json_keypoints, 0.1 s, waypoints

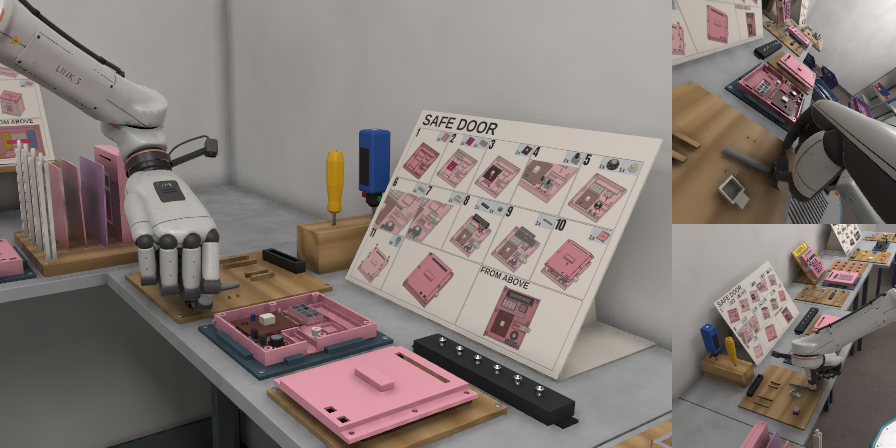R 433 -332 2, 0 0 -100, -84 -54 0, 5, tips 24 47 155, 25 84 157, 9 61 101, -14 57 90, -30 56 81. Base. Camera -509 -517 362, 97 -2 -25, -2 -100 1
{"arm": {"points": [433.2, -332.8, 121.8, 443.8, -325.8, 1.8, 423.1, -339.0, 1.8], "thumb": [24.4, 46.8, 154.8], "index": [25.3, 84.2, 156.6], "middle": [9.0, 61.3, 101.3], "ring": [-13.9, 56.9, 90.2], "little": [-30.1, 56.3, 81.0]}, "base": [0.0, 0.0, 0.000]}

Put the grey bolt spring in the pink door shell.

{"arm": {"points": [433.8, -332.6, 133.4, 442.8, -326.5, 13.4, 425.0, -338.2, 13.3], "thumb": [24.4, 48.5, 154.2], "index": [25.4, 81.4, 155.6], "middle": [9.1, 62.4, 97.1], "ring": [-13.9, 58.0, 86.0], "little": [-30.2, 57.0, 78.6]}, "base": [0.4, 1.0, 0.000]}
